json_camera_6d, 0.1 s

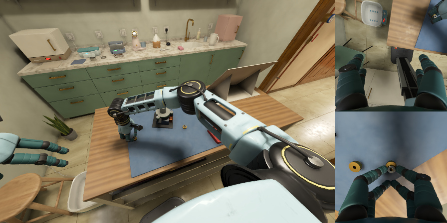R -207 139 627, 0 69 72, -29 69 -66, 15, tips 19 -15 131, 19 17 131, -19 6 131, -19 -8 131. L -329 139 266, 0 69 73, 88 -34 33, 112, tips 19 66 131, 19 -66 131, -19 -66 131, -19 66 131. Base. Head -28 47. Camera 585, 0 -69 -73
{"right": {"position": [-0.207, 0.139, 0.627], "rotation": [0.957, 0.210, -0.198, -0.288, 0.693, -0.661], "gripper": 0.015, "thumb": [0.019, -0.015, 0.131], "index": [0.019, 0.017, 0.131], "middle": [-0.019, 0.006, 0.131], "ring": [-0.019, -0.008, 0.131]}, "left": {"position": [-0.329, 0.139, 0.266], "rotation": [-0.475, -0.639, 0.605, 0.880, -0.345, 0.327], "gripper": 0.112, "thumb": [0.019, 0.066, 0.131], "index": [0.019, -0.066, 0.131], "middle": [-0.019, -0.066, 0.131], "ring": [-0.019, 0.066, 0.131]}, "base": [0.000, 0.000, 0.000], "head": [-0.494, 0.812]}

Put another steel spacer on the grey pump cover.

{"right": {"position": [-0.207, 0.139, 0.628], "rotation": [0.957, 0.211, -0.197, -0.289, 0.692, -0.661], "gripper": 0.000, "thumb": [0.019, -0.009, 0.129], "index": [0.019, 0.008, 0.128], "middle": [-0.019, -0.002, 0.127], "ring": [-0.019, 0.000, 0.127]}, "left": {"position": [-0.329, 0.139, 0.266], "rotation": [-0.475, -0.639, 0.605, 0.880, -0.344, 0.327], "gripper": 0.112, "thumb": [0.019, 0.066, 0.131], "index": [0.019, -0.066, 0.131], "middle": [-0.019, -0.066, 0.131], "ring": [-0.019, 0.066, 0.131]}, "base": [0.000, 0.000, 0.000], "head": [-0.491, 0.812]}
